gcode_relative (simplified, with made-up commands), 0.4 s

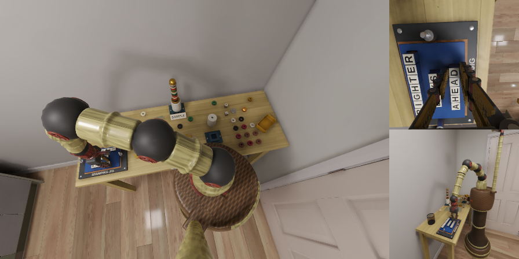R 597 274 60, -1 1 -100, -76 65 1, 25. Camera 19 148 1070, 26 -35 -90, -79 -62 1

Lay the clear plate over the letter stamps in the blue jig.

G91 G1 X-0.1 Y0.1 Z10.2 A0.0 B0.0 C0.0 S36.4
